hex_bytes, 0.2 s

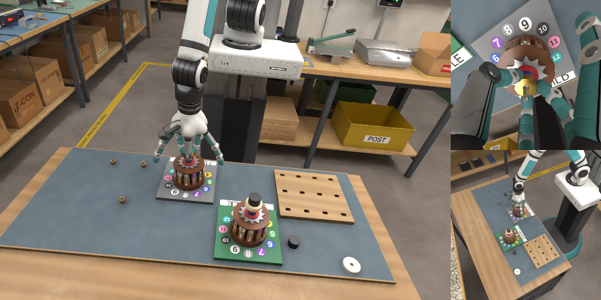R -63 513 642, 0 100 0, -4 0 100, 23, tips 0 -19 146, 90 -29 144, 16 11 146, -10 16 147, -93 -30 143. Base. Camera 639, 5 60 80, 100 -8 0

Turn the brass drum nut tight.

7FF8027FB7F17FB803DAA80078C8338067F97F085A8468297DE8698267F57FA7F0800800800
